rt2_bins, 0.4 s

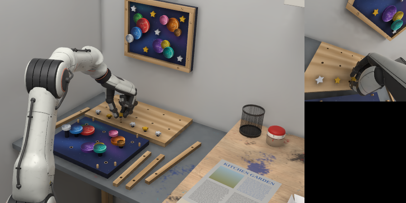R 718 208 68, -1 -1 -100, 89 -45 0, 11, tips 21 51 176, 34 83 178, 8 83 177, -14 59 80, -31 59 73. Base. Camera -470 -688 886, 75 47 -46, 55 -84 3

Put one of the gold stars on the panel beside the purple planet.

0 72 136 153 128 128 143 255 128 128 128 128 128 128 128 128 128 127 129 128 128 128 128 128 128 128
